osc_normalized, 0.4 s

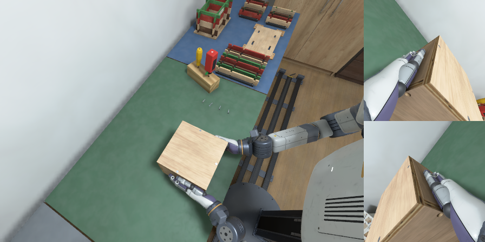R 418 -33 110, 46 88 -12, 84 -47 -25, 30, tips 57 104 74, 27 144 96, 5 154 101, -17 145 97, -40 123 85. L 419 34 112, 45 -88 -12, -85 -47 25, 30, tips 57 -104 74, 27 -143 97, 4 -154 101, -17 -145 97, -40 -123 84. Base. Camera 376 175 773, 26 -40 -88, -87 -49 -3

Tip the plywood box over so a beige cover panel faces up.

[0.010, -0.224, 0.048, -0.027, 0.010, 0.008, 0.35, 0.000, -0.002, -0.002, 0.000, 0.000, 0.000, 0.000, 0.000, 0.000, -0.004, -0.006, 0.004, -0.002, 0.005, -0.012, 0.003, 0.219, 0.045, -0.005, 0.019, 0.000, 0.37, -0.007, 0.001, 0.003, 0.000, 0.000, 0.000, 0.000, 0.000, 0.000, -0.007, 0.000, 0.000, 0.000, 0.000, 0.000, 0.000, 0.000, 0.000]
